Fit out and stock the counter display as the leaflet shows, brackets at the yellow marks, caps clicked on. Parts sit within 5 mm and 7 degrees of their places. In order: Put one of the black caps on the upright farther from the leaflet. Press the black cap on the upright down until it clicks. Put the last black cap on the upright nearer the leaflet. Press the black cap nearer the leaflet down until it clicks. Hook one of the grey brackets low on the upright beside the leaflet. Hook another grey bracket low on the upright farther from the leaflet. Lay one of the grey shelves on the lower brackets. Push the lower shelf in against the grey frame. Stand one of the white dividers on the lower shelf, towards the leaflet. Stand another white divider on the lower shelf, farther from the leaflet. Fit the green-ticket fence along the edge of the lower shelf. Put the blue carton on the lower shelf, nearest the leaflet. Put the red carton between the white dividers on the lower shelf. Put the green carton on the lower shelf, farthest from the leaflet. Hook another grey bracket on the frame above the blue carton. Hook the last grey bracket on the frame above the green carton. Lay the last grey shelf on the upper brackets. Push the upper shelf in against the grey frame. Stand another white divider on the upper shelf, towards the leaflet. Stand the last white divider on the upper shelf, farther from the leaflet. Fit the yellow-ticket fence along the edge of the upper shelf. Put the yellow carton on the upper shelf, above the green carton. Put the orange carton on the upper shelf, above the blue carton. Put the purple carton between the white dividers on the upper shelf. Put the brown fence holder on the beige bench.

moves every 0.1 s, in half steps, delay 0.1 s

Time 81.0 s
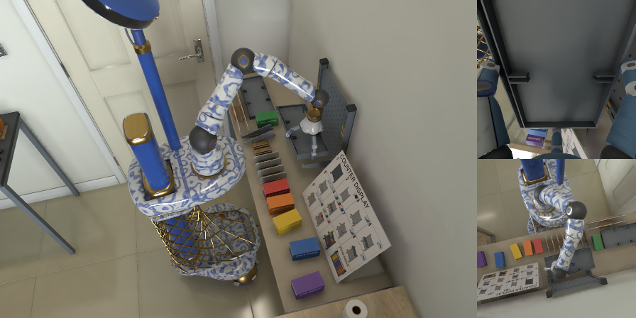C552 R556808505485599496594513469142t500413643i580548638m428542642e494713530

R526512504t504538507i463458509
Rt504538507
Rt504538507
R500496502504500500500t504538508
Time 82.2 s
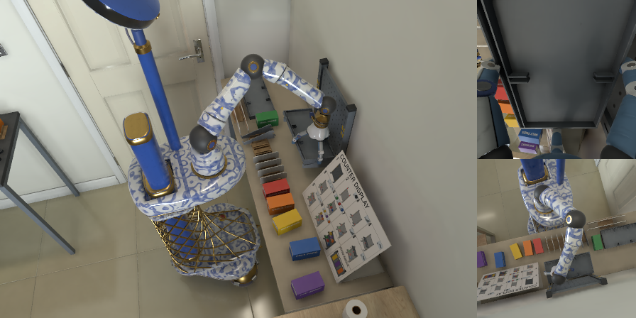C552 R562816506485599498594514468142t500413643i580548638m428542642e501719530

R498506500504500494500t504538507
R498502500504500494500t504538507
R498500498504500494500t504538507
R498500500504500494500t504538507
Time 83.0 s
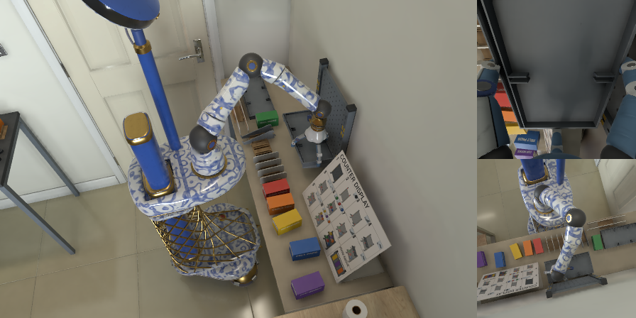C552 R561820506492600500594508468142t500414643i580548638m428542642e500717530

Rt504538507
R500500500500500500500t502519506i479480510m505497502
Rt500499500i500500501m500500501
Rt500499499i501500500m499500500
Rt500499499i501499500m499500500
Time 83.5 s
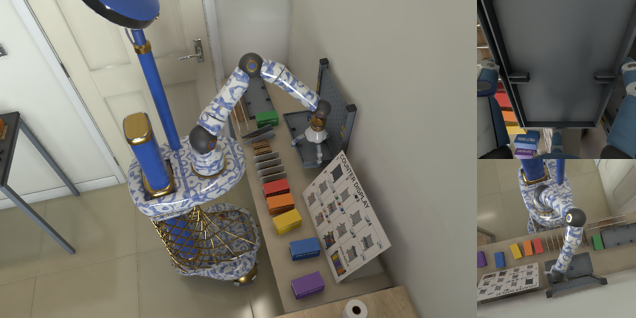C552 R561820506492600499595507468142t500412642i582550637m427543642e499717530

Rt500499499i501499500m498501500
R498498500t500498499i502500500
Rt500492494i510504494m493504497
Rt500490494i513505492m489506493
Rt500493496m489506493
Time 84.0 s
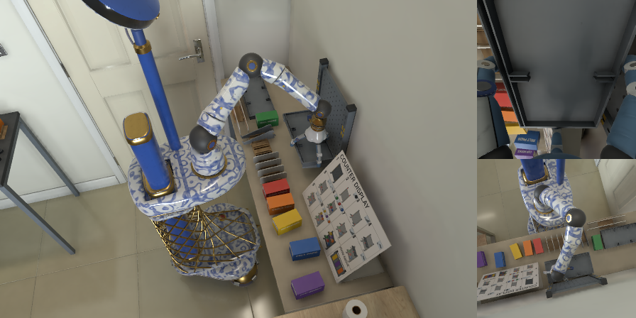C552 R561820506492600500594508468142t500408639i586552635m424545642e500717530

Rm494503495
R500496502500500496500i505503495
R498492506498500490500i505503494
R496486510498500486500i506504493
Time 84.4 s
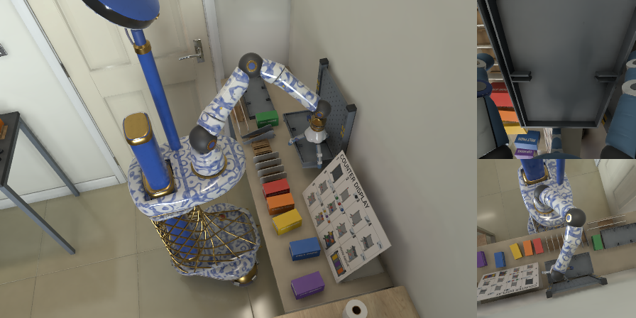C552 R561819506492600500595507468142t500401635i593553632m414550635e499717530

R494482510498500482500i506504493
R492480510496500480500i505504493
R492480512496502480500i505504494m500500501
R492480512496502480500i503503496
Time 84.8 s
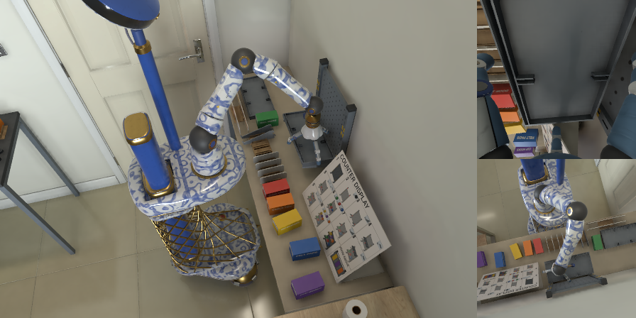C552 R560816507504600497595495469142t500401635i595554629m414550635e491711531

R490482510496500482500i502501498
R490482510496500484500i499500500
R492486508498500486500i498499502e468486509
R496492504i497498502e480492506
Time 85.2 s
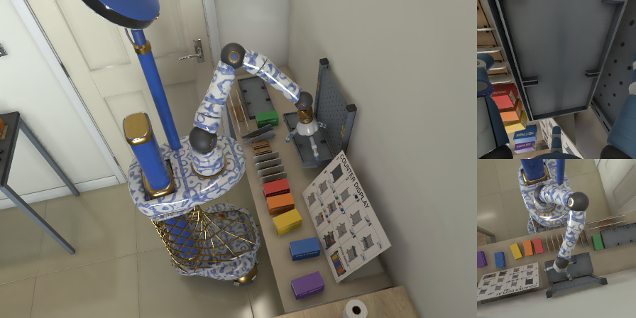C552 R559813510517598494593482468142t500401635i594555629m414550636e482706532

R500498502500500496500i497498502
R500500500i496497503
Ri496498503
R500498500t500505504i496497503m506496505
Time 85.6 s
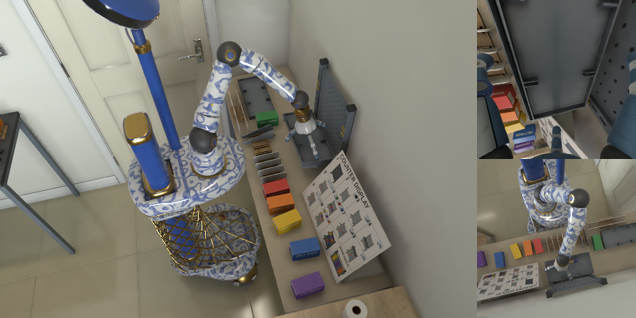C552 R558812510521598494592478468142t500401635i590552632m414550636e480705533

Rt500511508i491495507m511494508
Rt500511508i490494508m506496505
Rt500505503i491495507m505497504
Rt500503502m503498502
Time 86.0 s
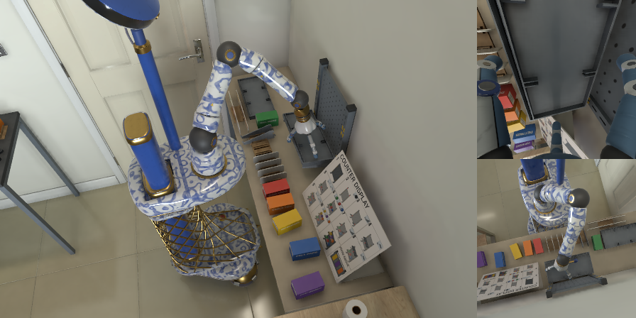C552 R558812510521598494592478468142t500410642i583548638m422545642e480705533

Rt500498499i498499501m502499501
Rt500506502i491495504m510494504
Rt500501500i498499501m501499500
Rt500505501i493496503m507496503
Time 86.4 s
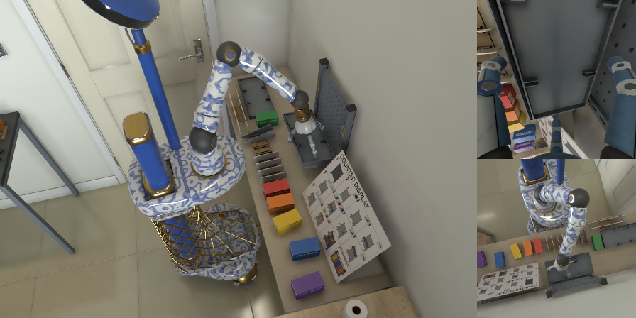C552 R558812510521598494592478468142t500414644i574543644m428542645e480705533

Rt500498500i502501500m496502499
hold
hold
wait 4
R504500500
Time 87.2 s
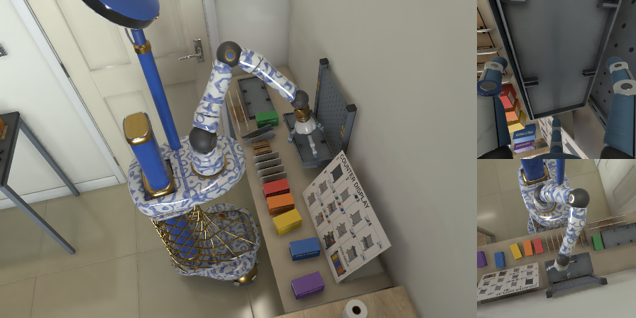C552 R558812510521598494592478468142t500413644i575543644m425543644e480705533

R512500502
R518502504
R518506504
R514508504t500501500
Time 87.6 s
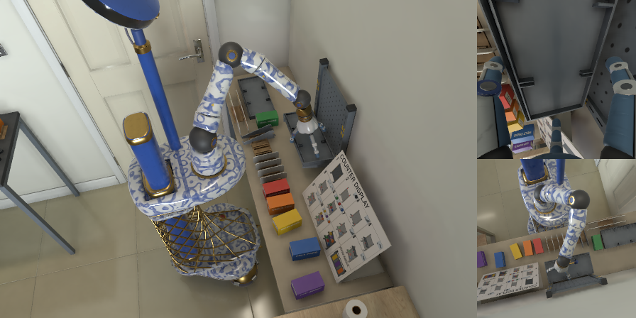C552 R561812511521598494592478468142t500412644i575543644m425543644e481706533

R512506504
R510504502
hold
hold
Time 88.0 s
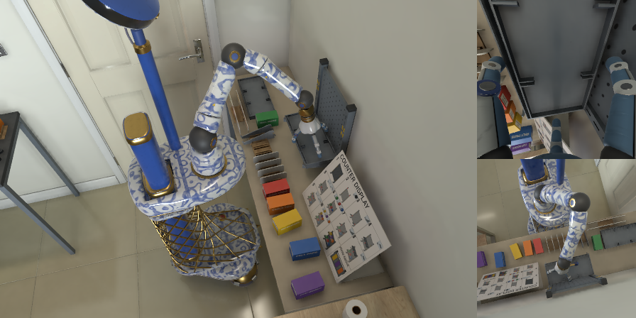C552 R563813511521598494592478469142t500412643i575543644m425543644e484708534

Rt500502501
hold
Rt500502501
R496492500t500503501
R488480498
R482468496
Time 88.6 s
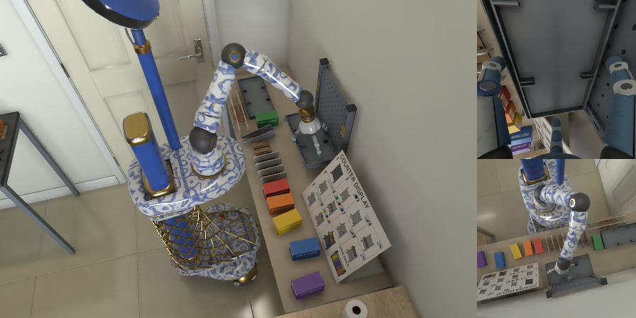C552 R563813511521598494592478469142t500413644i575543644m425543644e483708534

R476460494t500499500
R478462494
R482470494
R490482496
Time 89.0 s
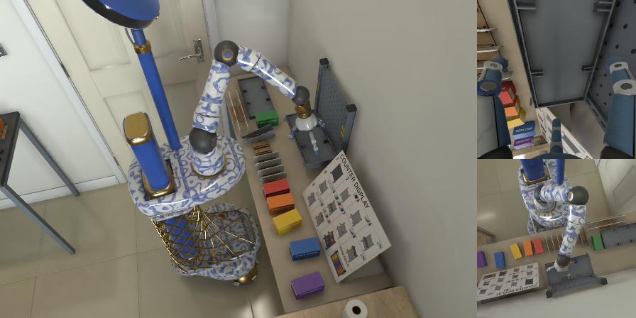C552 R558805511521598494592478468142t500413644i575543644m425543644e477703532

hold
R498498500
hold
hold
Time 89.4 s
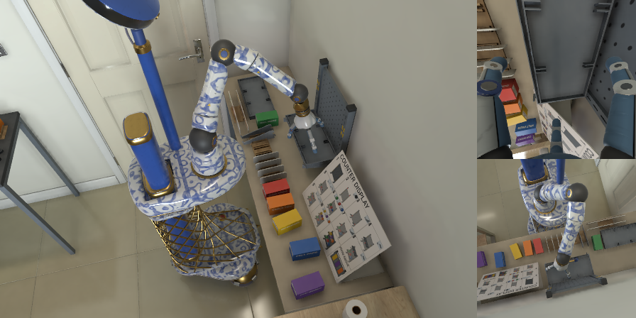C552 R557803510521598494592478468142t500413644i575543644m425543644e475701531

B496499500
B484496500
B470493500
B462491500
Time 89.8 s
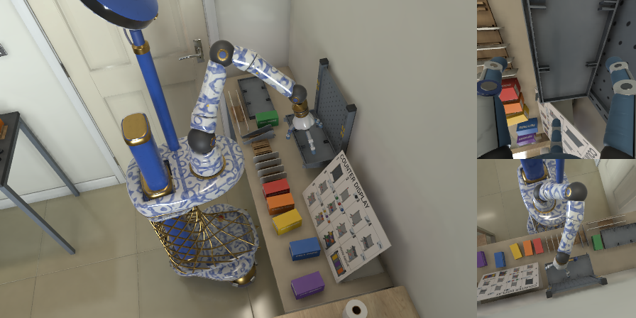C552 R554803508521598494592478468142t500413644i575543644m425543644e473701529

B465492501
B479495500
R504502502
hold
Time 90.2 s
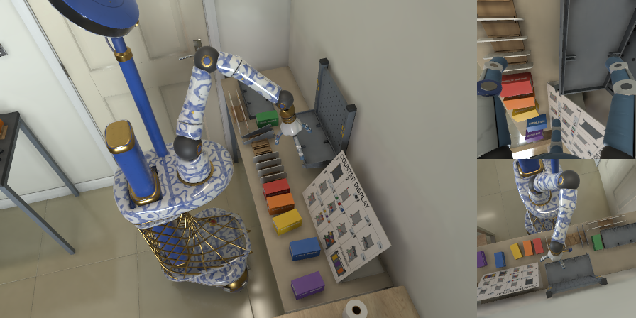C552 R542803502521598494592478468142t500413644i575543644m425543644e461701523

hold
hold
hold
hold
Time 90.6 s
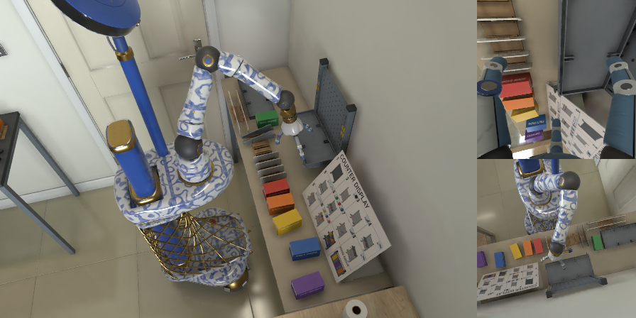C552 R543803502521598494592478468142t500413644i575543644m425543644e461701523

R492502504500494500500t500505502i496498502m504498502
R482504508498486502500t500511502i491495502m509495502
R476504510498482504500t500513502i489493502m511494502
R474506512498482504500i491495501m509495501
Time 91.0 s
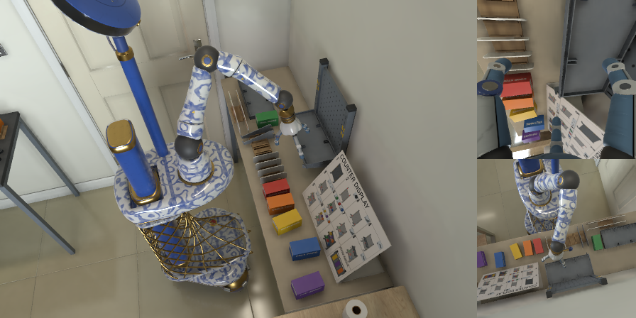C552 R541804503521598494594479475142t500421646i569540646m431540646e460701522

R474506512498482502500t500503500i491495500m509495500
R474506512498480502500t500503500i489494500m510494500
R474506512498480504500t500507500i489494500m510494500
R476506510498482504500t500509500i489494500m510494500
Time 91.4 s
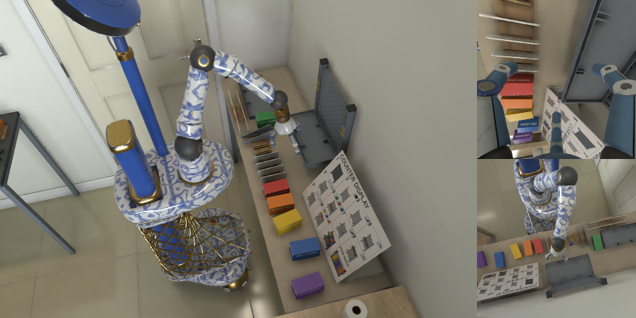C552 R536805506519598496597480488119t500428647i557533646m443533647e457698520

R476506510498482504500t500509500i489494500m510494500
R476506512498482504500t500508500i489494500m510494500
R474506512498482504500t500508500i489494500m510494500
R474506512498480502500t500508500i490494500m510494500
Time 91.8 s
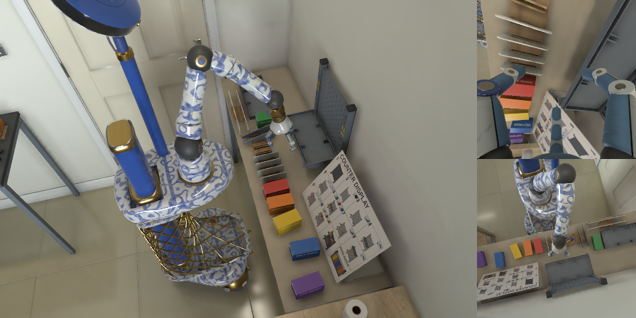C552 R531807508517598497598483501093t500440647i544526646m455526647e455696517

R476506512498480502500t500509500i490494500m510494500
R476508510498482504500t500509500i490494500m511494500
R478510510498482504500t500509500i490494500m511494500
R478510510498480504500t500511500i490494500m511494500
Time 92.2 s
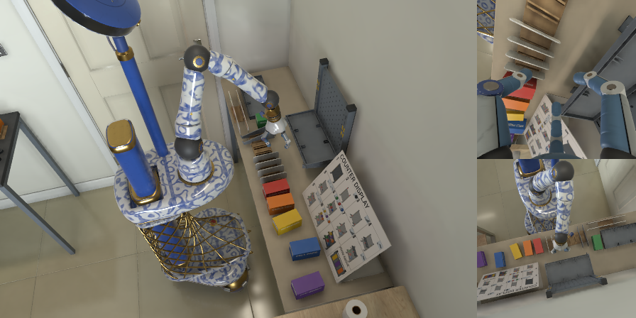C552 R525808511516599498598485515067t500450647i532519647m467519647e453695515

R478512510498480502500t500512500i490494500m511494500
R480512510498482502500t500512500i490494500m511494500
R480514508498482502500t500512500i491495500m509495500
R480516508500482504500t500512500i495497500m505497500
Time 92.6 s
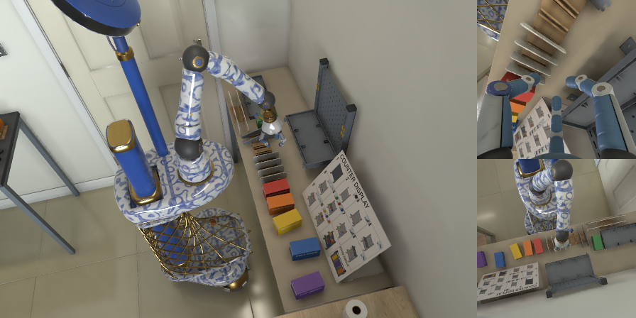C552 R521811513514599499595487529039t500465647i520512647m480512647e452694514

R482518508500482504500t500512500i496498500m503498500
R482518508498480502500t500507500i499499500
R484520508498480502500t500507497i488493495m512493495
R484520508500482502500t500502500i499500500m501499500e508504506
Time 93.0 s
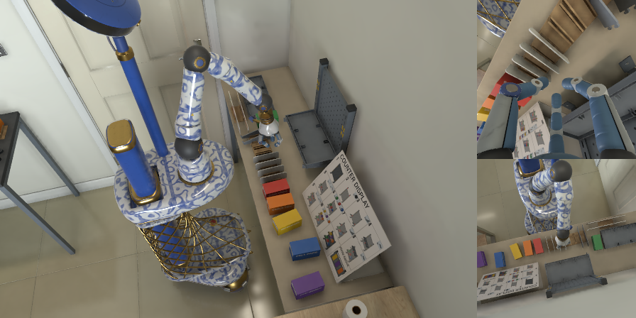C552 R517815515513599500590489542024t500477647i516509647m484509647e453694513

R486522506500482504500t500503499i497498498m503498498e510506506
R486524506500480502500t500511496i490494494m510494494
R486524506500480502500t500502500i503502501m497502501
R486522506500480502500t500502499i498499499m502499499
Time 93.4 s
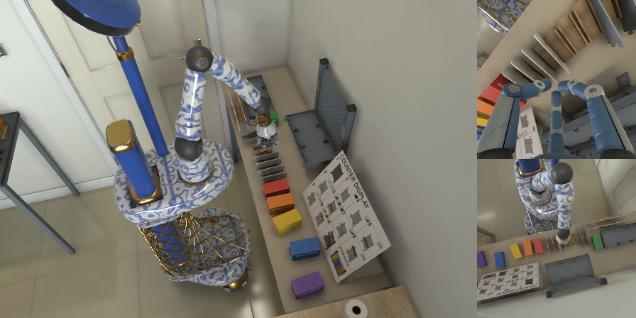C552 R514819516511599501583490554005t500485644i507504642m493504643e455695514

R486524506498482502500t500496503i508505504m492505504
R484526506498482502500
R488534504500484502500
R490542504500488502500
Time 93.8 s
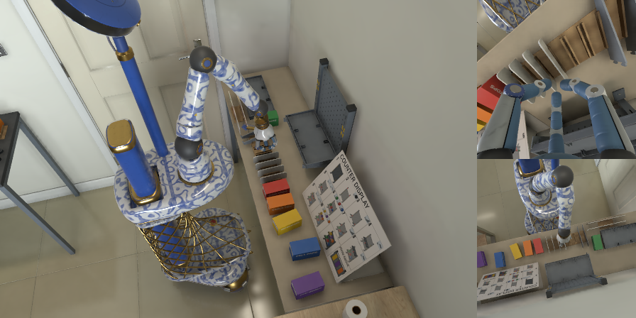C552 R511825518509600501575492565017t500482646i514508646m486508646e458696515

R496542502500494502500
R498536502
R500522500
hold
